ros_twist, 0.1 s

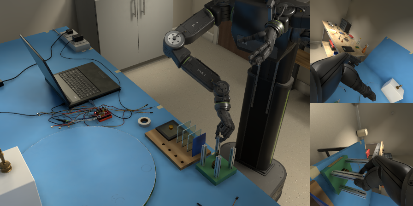R 482 70 130, 60 -10 -79, 15 99 -2, 4, tips 15 26 104, 15 48 106, 6 38 53, -9 36 47, -18 35 43. L 502 131 572, 71 -61 -36, -61 -78 12, 81, tips 13 10 103, 18 -89 104, 3 -89 105, -11 -90 102, -24 -88 86. Base. Camera 1505 604 1142, -61 -53 -59, -65 76 0

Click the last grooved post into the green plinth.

right_twist: {linear: {x: 0.000, y: -0.002, z: -0.010}, angular: {x: -0.01, y: -0.02, z: -0.08}}
right_gripper: {position: 0.000}
right_thumb: {thumb_x: 0.000, thumb_y: 0.000, thumb_z: 0.000}
right_index: {index_x: 0.000, index_y: 0.000, index_z: 0.000}
right_middle: {middle_x: 0.000, middle_y: 0.000, middle_z: 0.000}
right_ring: {ring_x: 0.000, ring_y: 0.000, ring_z: 0.000}
right_little: {little_x: 0.000, little_y: 0.000, little_z: 0.000}
left_twist: {linear: {x: 0.000, y: 0.000, z: 0.000}, angular: {x: 0.00, y: 0.00, z: 0.00}}
left_gripper: {position: 0.081}
left_thumb: {thumb_x: 0.000, thumb_y: 0.000, thumb_z: 0.000}
left_index: {index_x: 0.000, index_y: 0.000, index_z: 0.000}
left_middle: {middle_x: 0.000, middle_y: 0.000, middle_z: 0.000}
left_ring: {ring_x: 0.000, ring_y: 0.000, ring_z: 0.000}
left_little: {little_x: 0.000, little_y: 0.000, little_z: 0.000}
cmd_vel: {linear: {x: 0.000, y: 0.000}, angular: {z: 0.00}}
